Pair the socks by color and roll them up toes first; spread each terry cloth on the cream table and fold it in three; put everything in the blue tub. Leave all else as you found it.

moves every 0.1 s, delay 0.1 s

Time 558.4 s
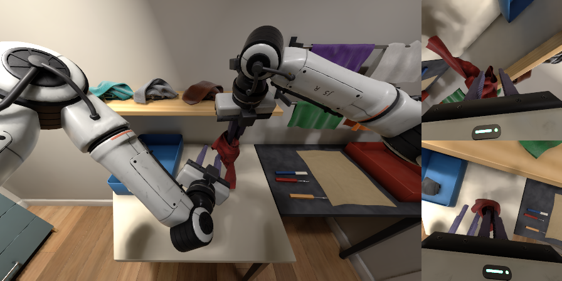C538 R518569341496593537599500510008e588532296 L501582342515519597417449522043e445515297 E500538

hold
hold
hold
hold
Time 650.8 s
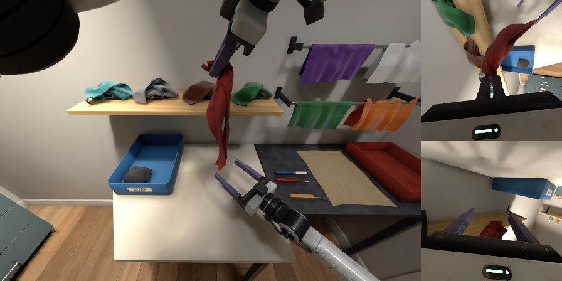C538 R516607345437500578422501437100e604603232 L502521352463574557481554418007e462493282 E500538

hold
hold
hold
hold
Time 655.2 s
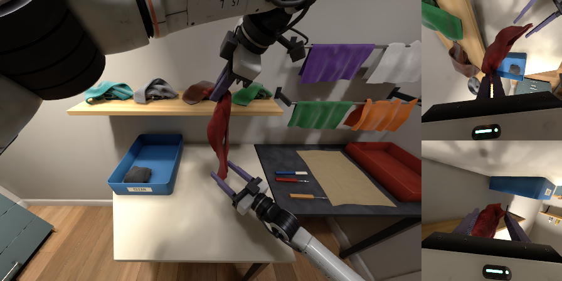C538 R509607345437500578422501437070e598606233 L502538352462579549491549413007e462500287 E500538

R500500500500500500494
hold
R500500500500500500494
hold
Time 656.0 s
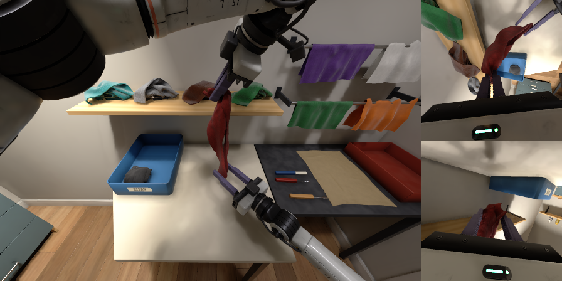C538 R509607345437500578422501437046e598606233 L502538352462579549491549413007e462500287 E500538

R500500500500500500494
hold
R500500500500500500494
hold
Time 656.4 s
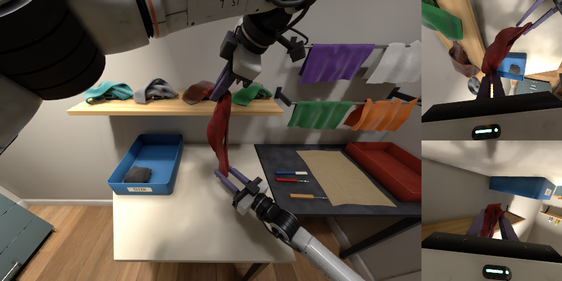C538 R509607345437500578422501437034e598606233 L502538352462579549491549413007e462500287 E500538

R500500500500500500494
hold
R500500500500500500494
hold
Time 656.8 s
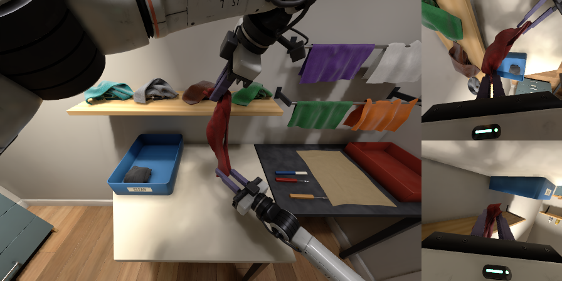C538 R509607345437500578422501437022e598606233 L502538352462579549491549413007e462500287 E500538

R500500500500500500494
hold
R500500500500500500494
hold
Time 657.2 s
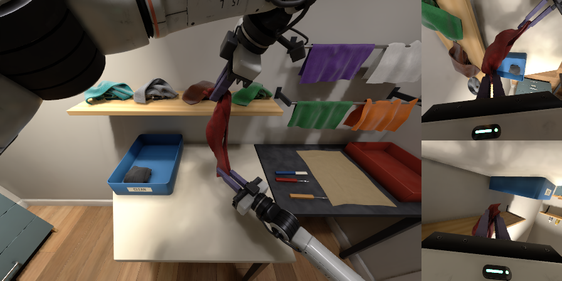C538 R509607345437500578422501437009e598606233 L502538352462579549491549413007e462500287 E500538

R500500500500500500497
hold
R500500500500500500497
hold
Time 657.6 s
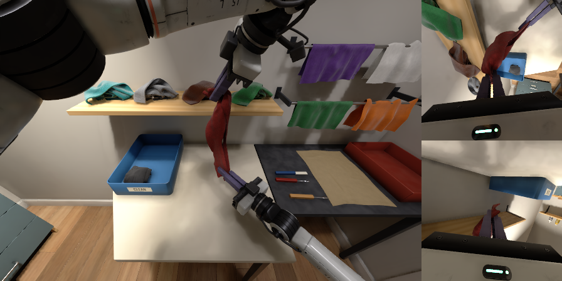C538 R509607345437500578422501437004e598606233 L502538352462579549491549413007e462500287 E500538

hold
R500500500500500500504
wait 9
R502500500 L501500500499499498500
R503500500 L502500499498497495500
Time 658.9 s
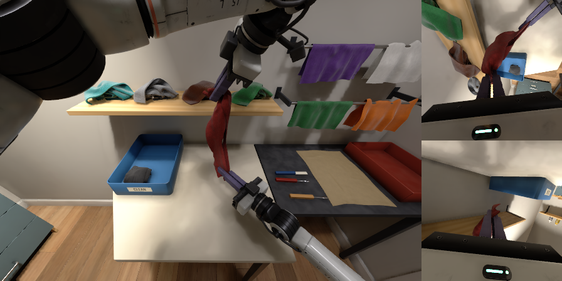C538 R509607345437500578422501437004e598606233 L502538352462579549491549413007e462500287 E500538

R505500499 L504501498497496492500
R506499499 L506501497497495490500
R507500500 L506501496497495489500
R507500500 L507501495496495488500
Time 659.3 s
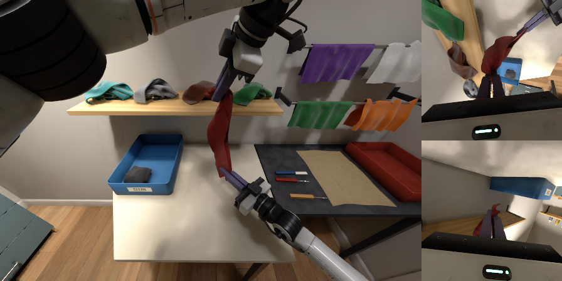C538 R511607345437500578422501437004e600605233 L504538351468584543501546411007e461500287 E500538

R506501500 L507501494496495488500
R505500500 L508501494496494489500
R505500500 L508501494496494489500
R505500500 L509501493496495489500
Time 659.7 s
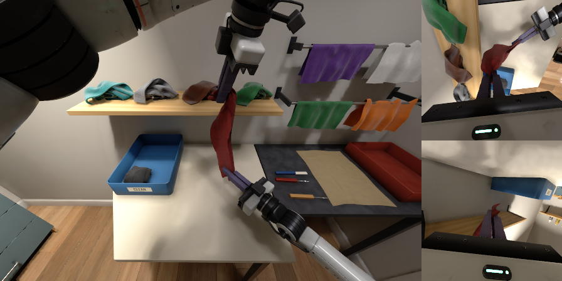C538 R514607345437500578422501437004e602604232 L507539349480591536516539409007e459501288 E500538

R503500500 L509500493496495489500
R502500500 L509500493496494488500
L510501493497494488500
L510501492497494489500
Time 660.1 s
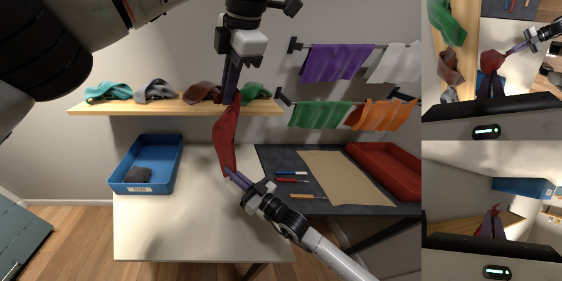C538 R516607345437500578422501437004e603603232 L511539346494595529530530409007e455501290 E500538

L510501492497494489500
L510501491498494488500
R500501500 L511502490498494488500
L512503489498494488500
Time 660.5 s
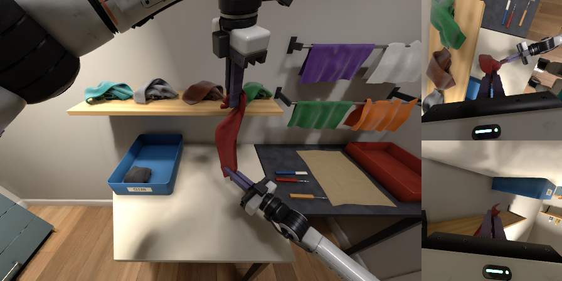C538 R516607345437500578422501437004e603603232 L515539342508596526542520412007e448503292 E500538

L513504489498494489500
L513504488498493489500
L513504487498493488500
L512503487498494488500
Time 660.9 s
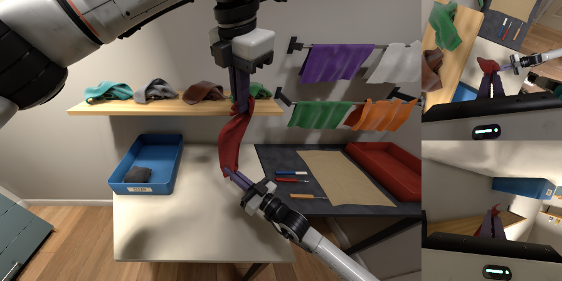C538 R516607345437500578422501437004e604603232 L521541337522594525553510416007e442506294 E500538

L510503489498496491500
L508502492499497494500
L505501496499498496500
hold
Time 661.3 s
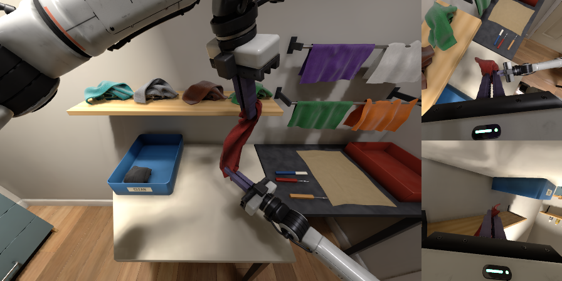C538 R516607345437500578422501437004e604603232 L526543332533591525560501420007e436509295 E500538

R500500500
L500499500500500500500
hold
hold
L500500500
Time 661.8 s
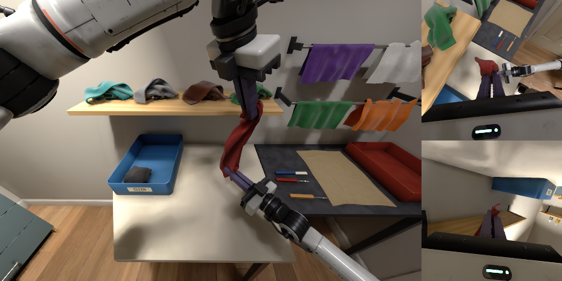C538 R516607344437500578422501437004e604603232 L526543332534591525560500420007e436509295 E500538

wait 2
R500500500494500507500 L501500501500500500500
R500500500487500515500 L502500502
R500500500481500524500 L501500502500500501500
R500500500475501530500
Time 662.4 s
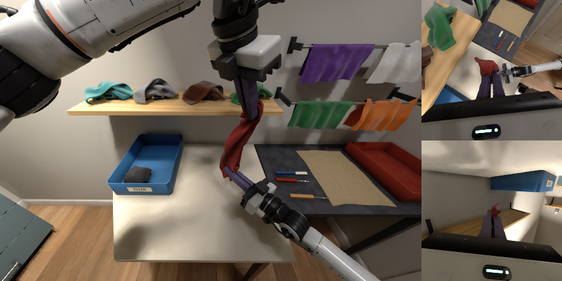C538 R516607344437500578424481438004e604603232 L526543333533591525560500420007e437509295 E500538

R500501500473500533500 L500500500499500501500
R499500500473500534500 L499501500499500501500
R500500500473500533500 L499502501499500501500
R500500499473500533500 L499502501499499501500
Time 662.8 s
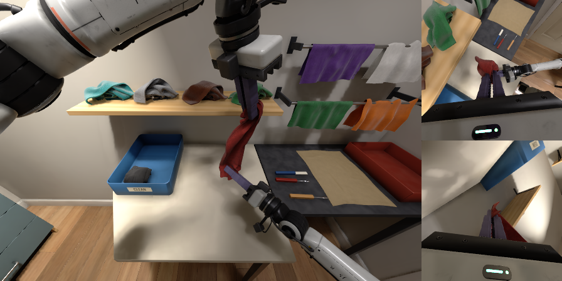C538 R516607344437500578448425459004e603603232 L526543333532592524560501420007e438509295 E500538

R500500500473500533500 L500502501499499501500
R500500500473500533500 L500503500499500501500
R500500500473500533500 L500504500499500501500
R500500500473500533500 L499505501499500501500
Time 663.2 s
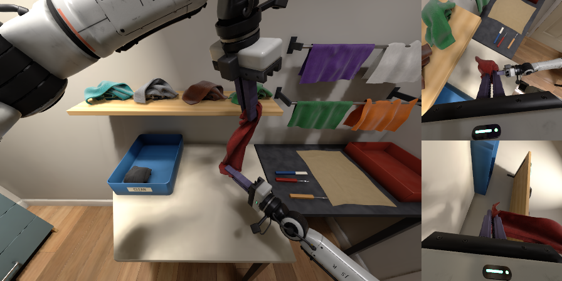C538 R516607344437500578495400496004e603603231 L526544333530593523560501420007e439509295 E500538

R500500501473500533500 L499506501499500501500
R500501500473500533500e502498502 L500507500499500501500
R500501500473500533500e506495505 L500506500499500501500
R500500500473501533500e505497504 L500506501499500501500
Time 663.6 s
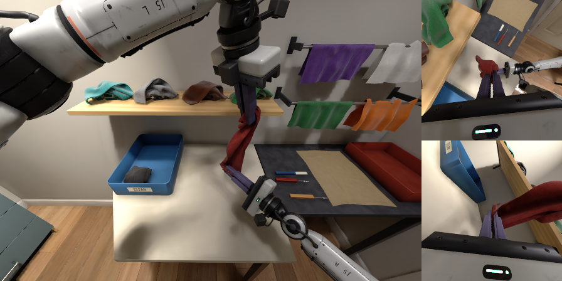C538 R516607344437500578543417536004e603603231 L526548333528594522560501420007e440510296 E500538

R500500500473501533500 L499506501499500501500
R500500500472500534500 L499507500499500501500
R500500500473500534500 L499507500499499501500
R500501500473500534500 L500506501499499501500
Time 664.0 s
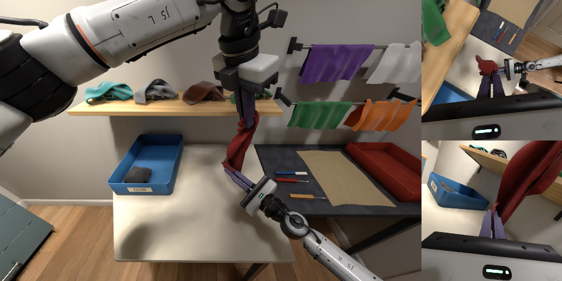C538 R516607344437500578574469560004e604602232 L525551334526594520560501420007e441511296 E500538

R500501500473500534500 L500506501499500501500
R500500500473500533500 L499506501499500501500
R500500500473500533500 L499506501499500501500
R500500500473500533500 L500506500499500501500
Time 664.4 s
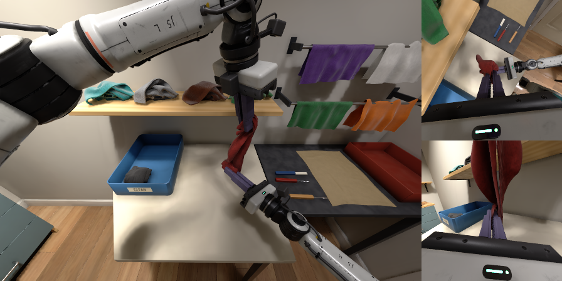C538 R516607344437500578573534559004e603603231 L525554334524595519560501420007e442512297 E500538

R500501500473500533500 L500506500499500501500
R500500500473500533500 L500506501
R500500500472500534500 L499506501499500501500
R500500500472500534500 L499506500498500501500
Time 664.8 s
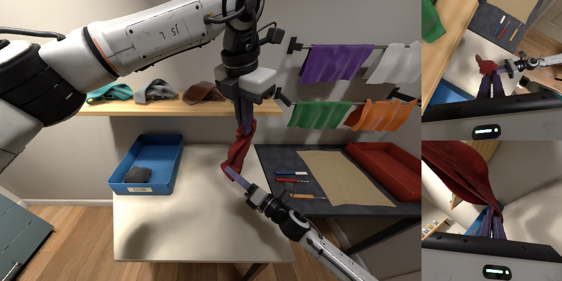C538 R516607344437500578541584534004e603603232 L525557334522596518560501420007e442513297 E500538

R500501500473501533500 L500506500
R500501500473501533500 L500506501499499501500
R499500500473500533500 L499506501
R500500500473500533500 L500506501499500501500
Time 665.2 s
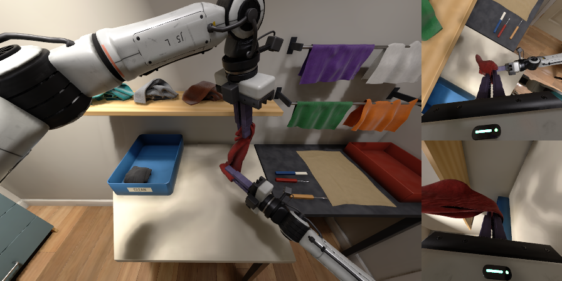C538 R516607344438500578492599494004e603603231 L525560335520597516560501420007e444515297 E500538

R500501500473500533500 L499506501
R500501500473500534500 L500506500499500501500
R500500500473500534500 L500506500499500501500
R500500501473500533500 L500506500499500501500
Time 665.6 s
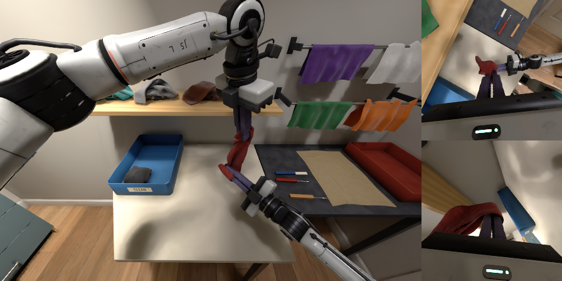C538 R516607344437500578446572457004e603603232 L525563335518597515560501420007e444516298 E500538

R500501501473500533500 L499506501499500501500
R500501500474500532500 L499506501
R500500499479500526500 L500505501499499500500
R500500500485500519500 L500503500499499500500
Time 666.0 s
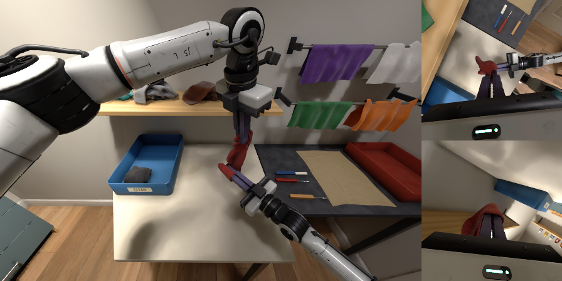C538 R516607344438500578423518439004e603603232 L524566335517598514560501420007e445517298 E500538

R500501500492500510500
R500501500497500503500
R500500500 L500499500500500500500
hold
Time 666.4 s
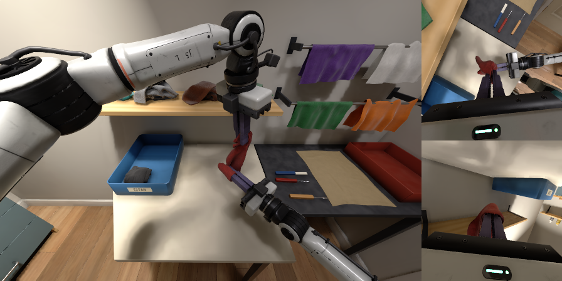C538 R516607344438500578422501438004e603603231 L524567335516598513560500420007e446518298 E500538

R500500500499500501500
R499501500495500507500 L499500501
R499501500489500514500 L498501503499501500500
R500500500482500522500 L496504505
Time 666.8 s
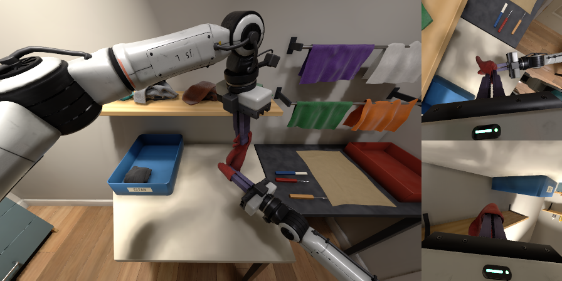C538 R516607344438500578422492438004e603603231 L524567336516598513560501420007e446518298 E500538

R500500500477500528500 L495506505499500501500
R500501500475500531500 L495507506
R500501500475500531500 L495507506
R500500500475500531500 L495507507499500501500
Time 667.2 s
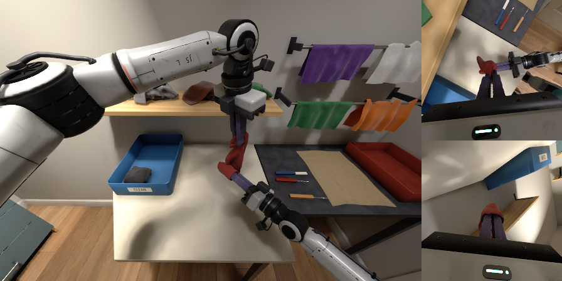C538 R516607344438500578437441450004e603603231 L522570338515598512560500420007e446519298 E500538

R500500500475500531500 L495506507
R500500500475500531500 L496506506499500501500
R500500500475500531500 L495507506
R500500500476500531500 L495507507499499500500
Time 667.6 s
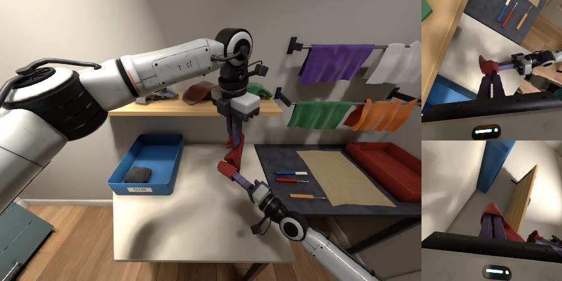C538 R516607344437500578474406480004e603603231 L520573341513599510560500420007e446521299 E500538

R500501500476500531500 L494507507499499501500
R500501500475500531500e499502499 L495507506499500501500
R500500500475500531500e495505496 L496506505
R500500500475500531500e497502498 L498506503500500501500
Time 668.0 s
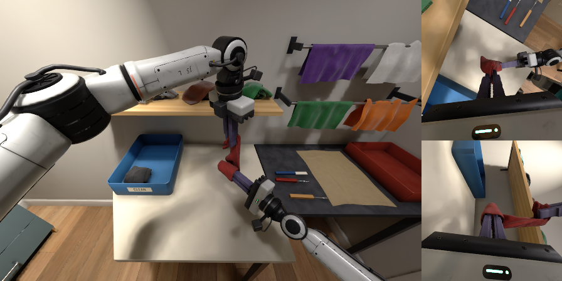C538 R516607344437500578521404517004e604602232 L517576344512599508560500420007e446522299 E500538

R500500500475500531500 L499506503
R500500499475500531500 L500507502499500501500
R500500499475500531500e501498501 L499507502
R500500500475500531500 L499506501499500501500
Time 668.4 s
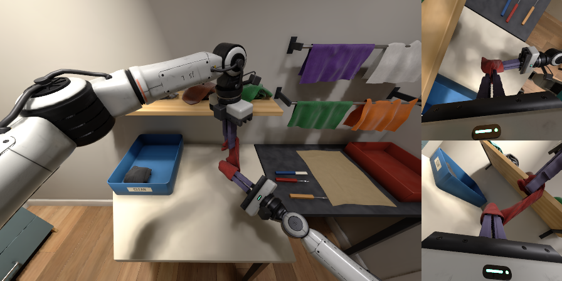C538 R516607344437500578560437549004e603603231 L517579345510599508560500420007e448524299 E500538

R500501500475500531500 L498506502
R500501500475500531500 L499506501
R500501500475500531500 L499506501499499501500
R500501500474501531500e495505496 L499506502
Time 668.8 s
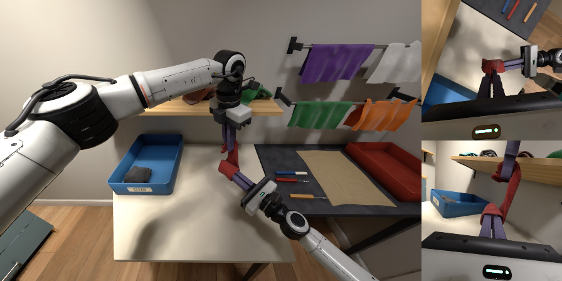C538 R516607344437499578577492563004e603603231 L516583345509599507560500420007e448526300 E500538

R500501500475500530500e480513486 L500506501
R500501500476500529500e469520479 L500505501499500500500
R501503500480501523500e467519480 L499503501
R501503500490501511500 L500501500500500500500
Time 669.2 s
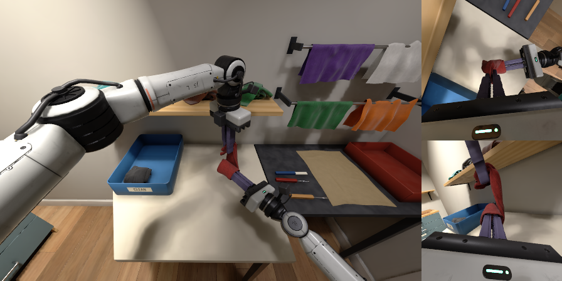C538 R516607345437499578570542557004e596608227 L516586346507600505560500420007e450527300 E500538

R501502500e493503496
L500498501
hold
hold
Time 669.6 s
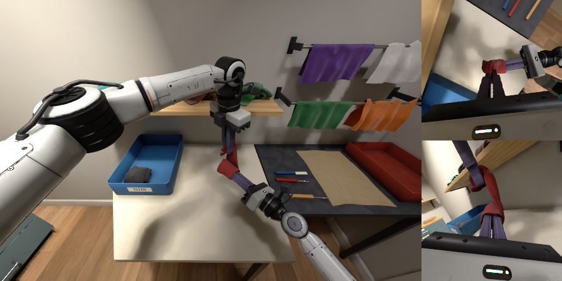C538 R516607345437499578568549555004e591610225 L516586346507600505560500420007e450527300 E500538

L498500497
L495503494
L491507492
L489509489
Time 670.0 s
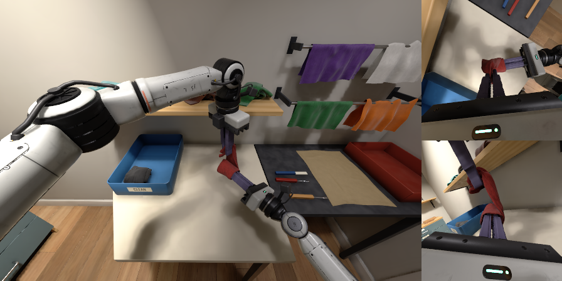C538 R516607345437500578568549555004e591610225 L515587344507600505560500420007e448528300 E500538

L489510488
L490511488
L491513489
L492514490
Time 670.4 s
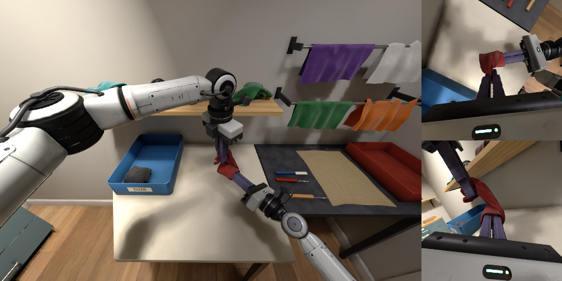C538 R516607344437500578568549555004e591610224 L510592339507600506560500420007e439530301 E500538

L493515490
L494517491
L495518494
L496517496
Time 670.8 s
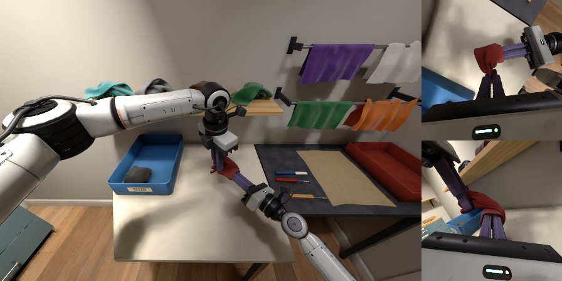C538 R516607345437500578568549555004e591610224 L507599335507600506560500420007e434533301 E500538

L498514497
L500511498
L500506499
hold
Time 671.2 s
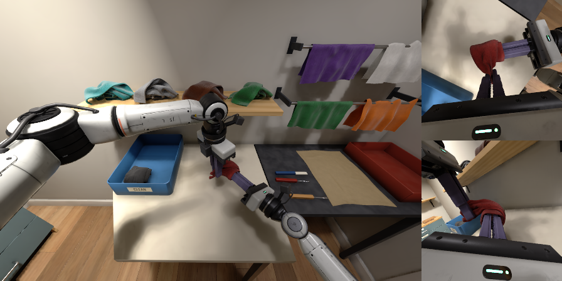C538 R516607345437500578568549555004e591610224 L506605334507600505560500420007e432536301 E500538

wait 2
L500500500500500501540
L500500500500500501540
L500500500500500500540
L500500500500500500540
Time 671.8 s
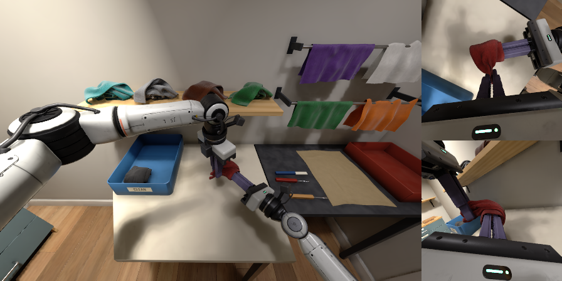C538 R516607345437500578568548555004e591610224 L506605334507600505560500420007e433536301 E500538

L500500500500500500540
L500500500500500500533
hold
hold
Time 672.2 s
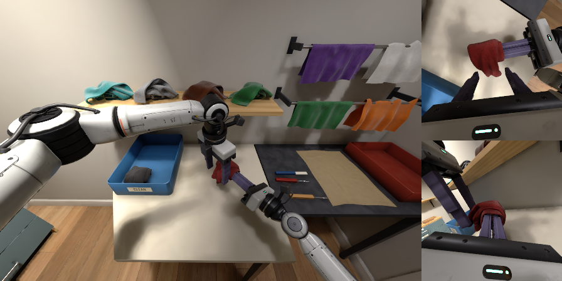C538 R516607345437500578568549555004e591610224 L506605334507600506560500420080e433536301 E500538

hold
hold
hold
hold
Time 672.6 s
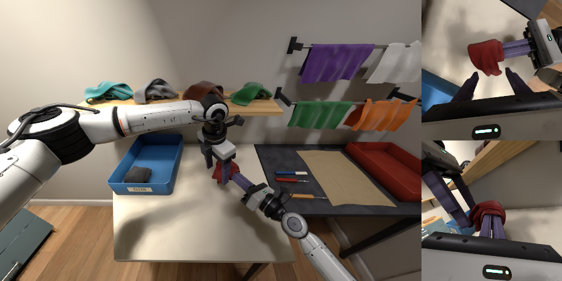C538 R516607345437500578568549555004e591610224 L506605334507600505560500420080e433536301 E500538

hold
L495497496500499500516
L489494492499500500500
L489491492499503501500
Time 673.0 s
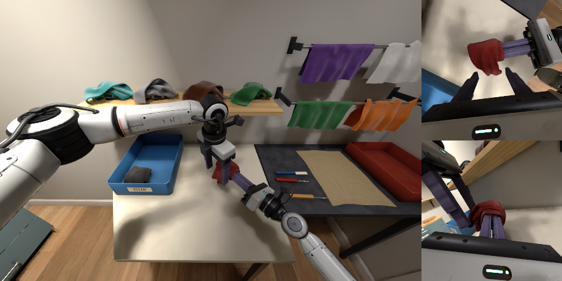C538 R516607344437500578568549555004e591610224 L505604334507600505560500420080e431536301 E500538

L492489495499506502500
L497487498499511502500
L499487501499514502500
L501488503499515502500
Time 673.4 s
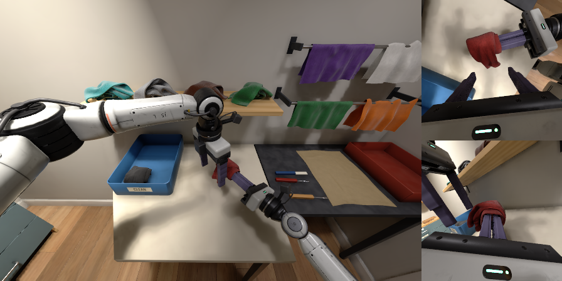C538 R516607345437500578568549555004e591610224 L502600331505600504552501415096e429533300 E500538

L502489504499515502500
L502490505499515502500
L501491505499515502500
L502492505500515501500
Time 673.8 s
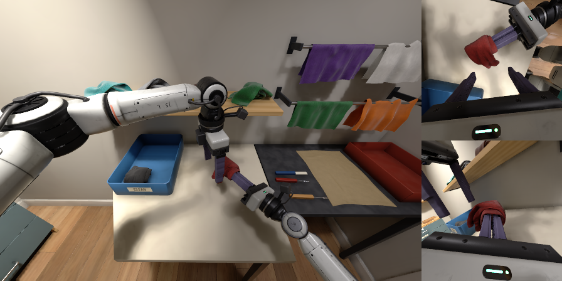C538 R516607345437500578568549555004e591610224 L502595333503600501531500405096e432531301 E500538

L502494506500515501500
L503496506500515501500
L503498505500515501500
L503499505500515501500
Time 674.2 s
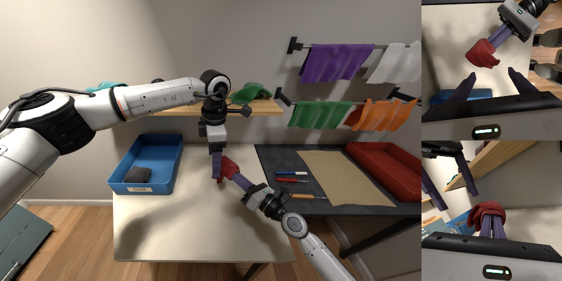C538 R516607345437500578568549555004e591610224 L503592335501600500508500400096e436530301 E500538

L503500506500515501500
L503500506500515500500
L503500506500515500500
L504500506500515500500
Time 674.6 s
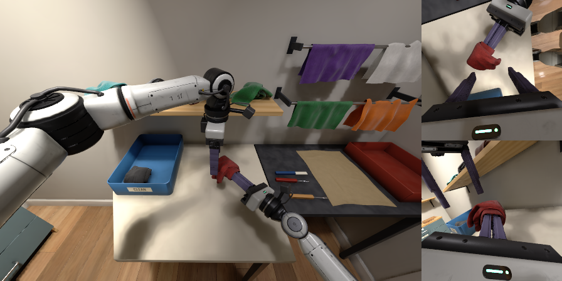C538 R516607345437500578568549555004e591610224 L504592338500600500485500401096e439530301 E500538

L505500506500516500500
L505500506500516500500
L505500506501515500500
L505499506501515500500
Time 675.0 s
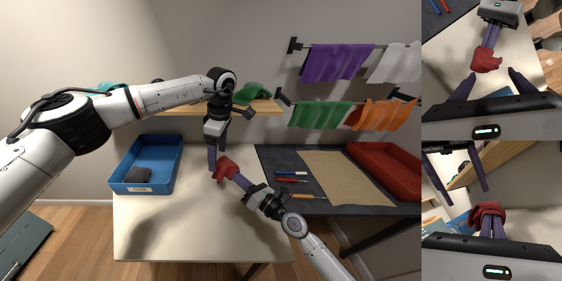C538 R516607345437500578568549555004e591610224 L507591341500600499461499408096e443530301 E500538

L506499507500515500500
L506500507500515500500
L506500507500515500500
L506500507500515500500
